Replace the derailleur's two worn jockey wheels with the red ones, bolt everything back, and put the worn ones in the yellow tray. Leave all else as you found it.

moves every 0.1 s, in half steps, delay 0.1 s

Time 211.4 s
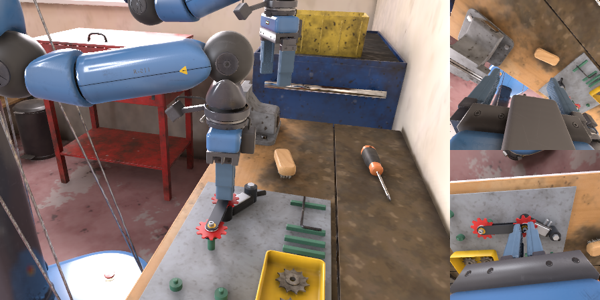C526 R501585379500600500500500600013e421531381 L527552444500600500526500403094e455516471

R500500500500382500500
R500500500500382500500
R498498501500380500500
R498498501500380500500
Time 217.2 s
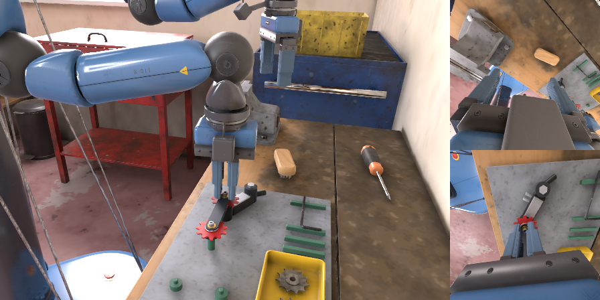C526 R501586379500600500600500500013e421531381 L527552444500600500526500403094e455516471

R500500500500382500500
R501500502500380500500
R500498500500380500500
R500498500500382500500
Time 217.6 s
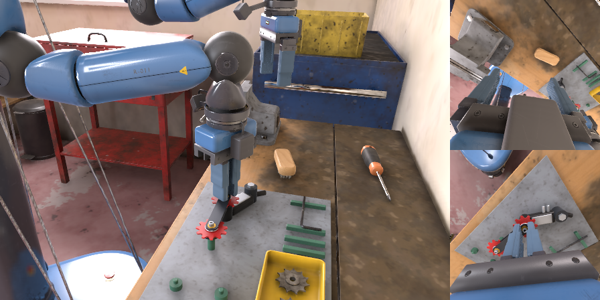C526 R501585379500600500562500578013e421531381 L527552444500600500526500403094e455516471

R500500500500382500500
R500500500500382500500
R500500500500382500500
R500498500500380500500
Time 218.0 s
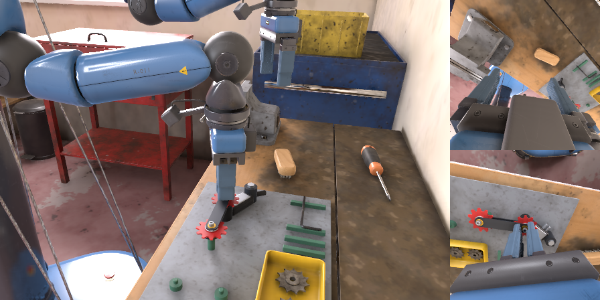C526 R501585379500600500478500598013e421531381 L527552444500600500526500403094e455516471

R500498500500382500500
R500500500500382500500
R498500501498382501500
R498500501500382500500
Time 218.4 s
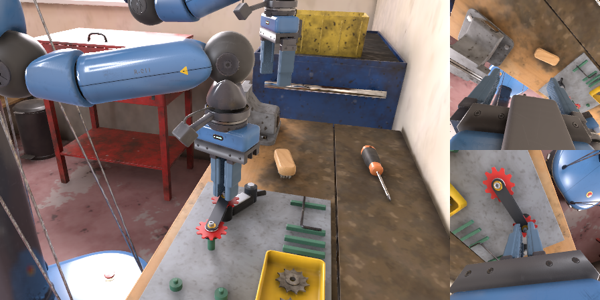C526 R501585379500600500410500544013e421531381 L527552444500600500526500403094e455516471

R500498500500380500500
R499500498500382500500
R500500500500382500500
R500500500500380500500
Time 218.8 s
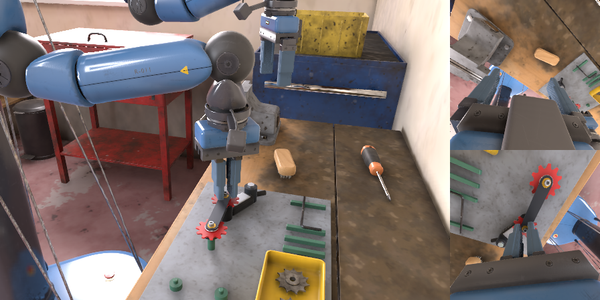C526 R501585379500600500410500457013e421531381 L527552444500600500526500403094e455516471

R500498500500380500500
R498498501500390500487
R498498501500432500500
R500500500500476500500
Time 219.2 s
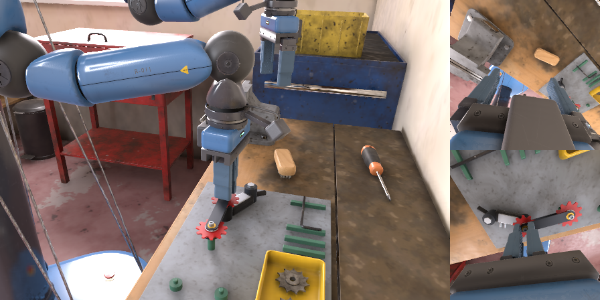C526 R501585379500600500471500404013e421531381 L527552444500600500526500403094e455516471

R500500500
R500500500500508500500
R500500500500550500500
R500500500500596500500
